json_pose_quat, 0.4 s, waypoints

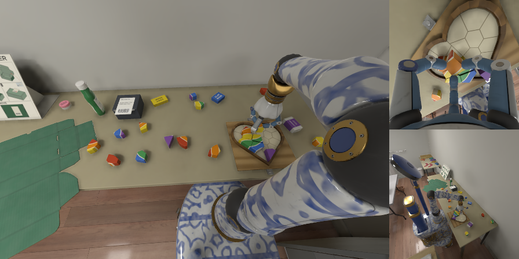R 353 -135 67, -1 -1 -100, -97 -25 1, 32, tips 0 -24 132, 21 12 132, -21 11 132. Base. Camera 13 146 535, 59 -4 -81, -6 -100 0
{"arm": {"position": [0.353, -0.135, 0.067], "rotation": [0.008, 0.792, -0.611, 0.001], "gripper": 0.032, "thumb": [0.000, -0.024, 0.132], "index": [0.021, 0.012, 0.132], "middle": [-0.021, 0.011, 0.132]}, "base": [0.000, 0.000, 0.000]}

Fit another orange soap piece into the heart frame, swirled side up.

{"arm": {"position": [0.355, -0.134, 0.057], "rotation": [0.002, 0.794, -0.607, 0.002], "gripper": 0.018, "thumb": [0.000, -0.017, 0.128], "index": [0.009, 0.006, 0.126], "middle": [-0.009, 0.005, 0.125]}}
